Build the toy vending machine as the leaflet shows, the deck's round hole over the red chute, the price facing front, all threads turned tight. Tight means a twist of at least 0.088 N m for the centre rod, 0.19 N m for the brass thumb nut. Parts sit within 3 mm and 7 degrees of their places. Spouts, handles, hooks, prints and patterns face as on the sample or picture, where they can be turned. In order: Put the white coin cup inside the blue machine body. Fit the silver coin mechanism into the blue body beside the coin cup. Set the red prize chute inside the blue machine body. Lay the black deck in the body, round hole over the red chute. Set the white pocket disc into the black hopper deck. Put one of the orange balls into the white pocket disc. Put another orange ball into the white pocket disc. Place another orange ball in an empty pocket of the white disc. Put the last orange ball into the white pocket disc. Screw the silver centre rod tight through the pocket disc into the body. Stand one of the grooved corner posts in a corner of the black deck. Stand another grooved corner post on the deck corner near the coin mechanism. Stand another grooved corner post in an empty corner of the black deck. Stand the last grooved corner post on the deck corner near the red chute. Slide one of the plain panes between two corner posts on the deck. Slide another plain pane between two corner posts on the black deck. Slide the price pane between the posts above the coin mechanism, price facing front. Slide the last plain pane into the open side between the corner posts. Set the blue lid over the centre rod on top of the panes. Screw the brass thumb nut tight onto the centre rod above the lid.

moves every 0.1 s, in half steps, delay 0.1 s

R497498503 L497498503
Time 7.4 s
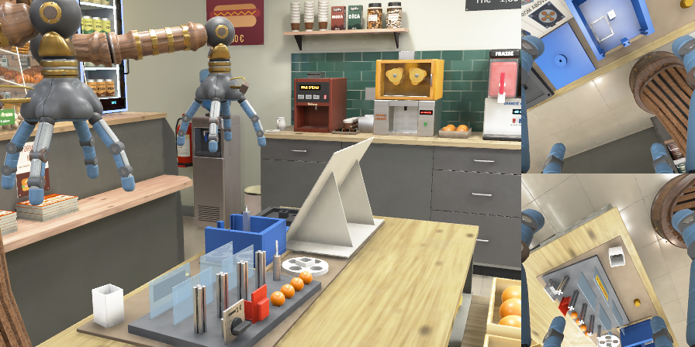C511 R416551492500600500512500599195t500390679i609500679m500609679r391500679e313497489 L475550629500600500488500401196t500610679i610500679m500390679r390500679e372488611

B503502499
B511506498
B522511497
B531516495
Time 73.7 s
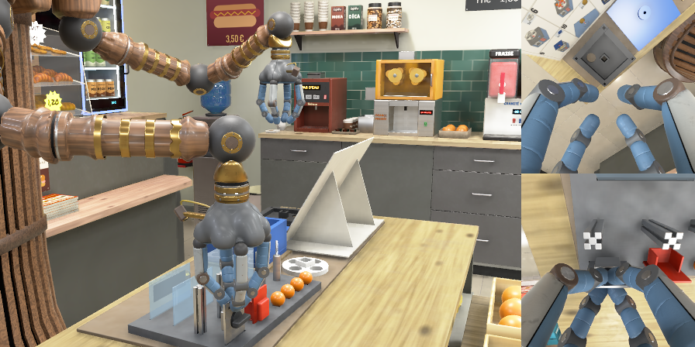C511 R488600484500600500596500527004t500488678i511499677m499511678r488500678e383521484 L517541695500600500461500408040t500530679i530500679m500470679r470500679e447512761

R497424508500494500500
R497424523500486500500
R496422545500470500500
R493428571500454503500
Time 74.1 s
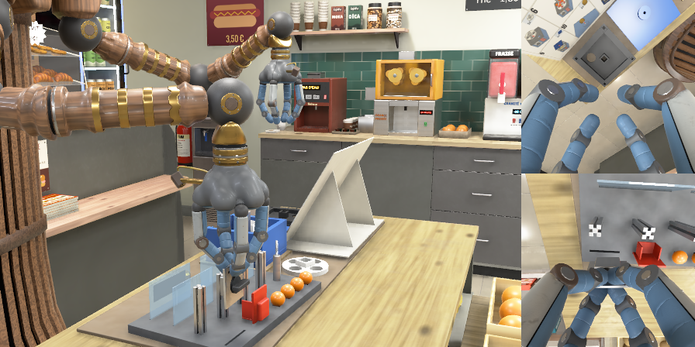C511 R488583489500600500592500539004t500488678i511499677m499511678r488500678e383515480 L517541695500600500461500408040t500530679i530500679m500470679r470500679e447512761

R490440588500442503500r524498484e521466496
R490456599501434501500e525472500
R491470600501430501500e530480505
R491482603501430501500e534486509
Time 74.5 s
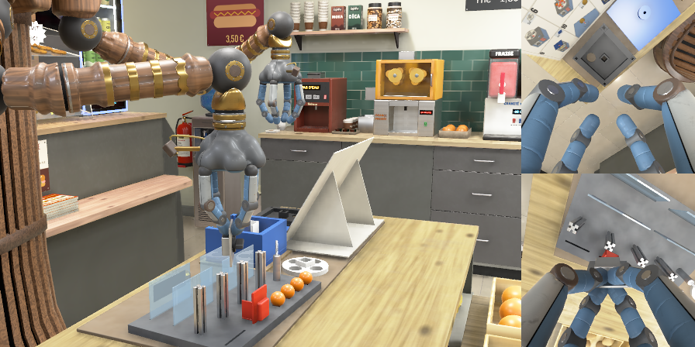C511 R486573509500600500563501578004t500488678i511499677m499511678r488500678e386509480 L517541695500600500462500408040t500530679i530500679m500470679r470500679e447512761

R491488600500432503500e538488513
R490492602500432503500e541490516
R490494602501432501500e542492518
R490494602501432501500i478503485r524497484e548488521
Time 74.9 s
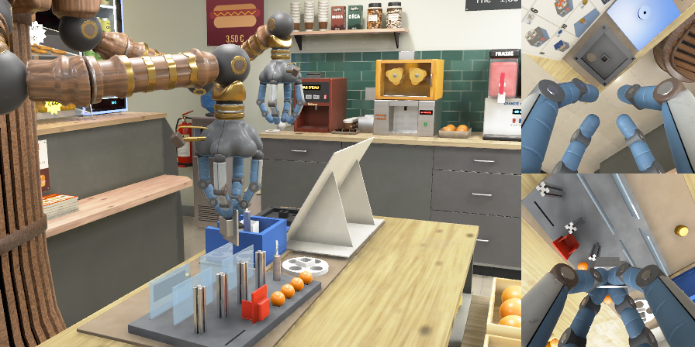C511 R485572532499600499515502599004t500488678i511499677m499511678r488500678e394506482 L517541695500600500461500408040t500530679i530500679m500470679r470500679e447512761

R491494600500432500500e551486523
R491496600500432500500
R489498600501432501500
R489496600501432501500
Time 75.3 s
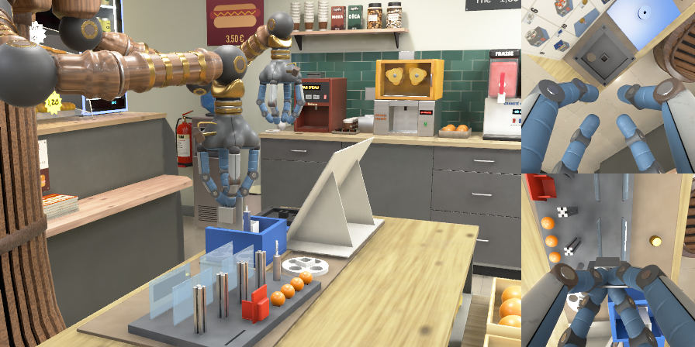C511 R483571554499600498462502593004t500488678i511499677m499511678r488500678e404504487 L517541695500600500461500408040t500530679i530500679m500470679r470500679e447512761

R489496600500434500500e559486538
R489496600500434500500e560484542
R490496599500432500500e561490549
R490498599500432500500i478504484r524496483e560490550
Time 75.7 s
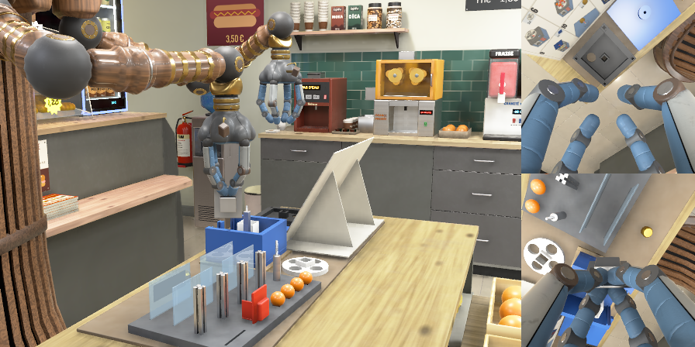C511 R481571576500600497421502561004t500488678i511499677m499511678r488500678e417501496 L517541695500600500461500408040t500530679i530500679m500470679r470500679e447512761

R490500599500432500500e559488552
R490502599500432500500e557490556
R490506599501432499500e554494562
R490508596501434499500e551498564
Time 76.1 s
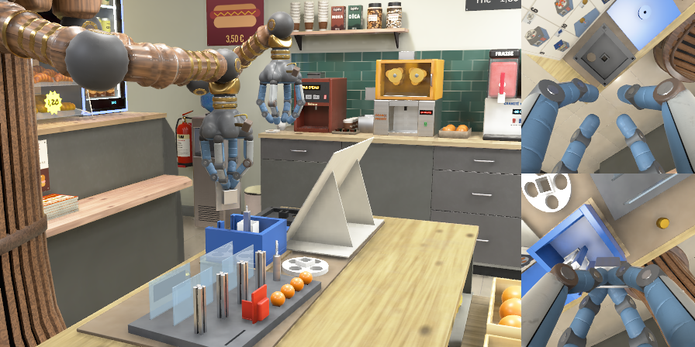C511 R480572599502600497401502512004t500488677i511499677m499511678r488500678e430498509 L517541695500600500462500408040t500530679i530500679m500470679r470500679e447512761

R489514586501440499500e544500560
R490520576501448499500
R493524556501460499500
R492526538501472499500t499516490i478505485m503476485r524495484
